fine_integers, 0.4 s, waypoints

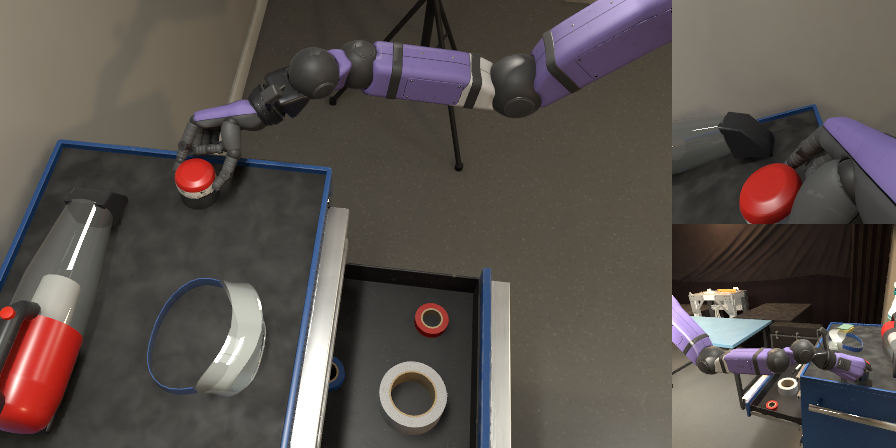R 720 201 1006, 27 78 -56, 95 -31 2, 31, tips 17 10 123, 15 80 123, 7 32 70, -8 29 64, -17 31 56. Camera 434 792 1848, 6 -53 -85, -99 -12 0
72030,20126,100640,-19243,-14120,-10333,3080,1734,1027,12267,1537,8002,12311,689,3213,6975,-771,2882,6400,-1708,3146,5643

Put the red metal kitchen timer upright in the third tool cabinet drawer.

71958,20065,99959,-16823,-16197,-8852,1579,1328,4031,11566,1842,4785,11727,690,3211,6983,-788,2891,6297,-1658,3121,5736
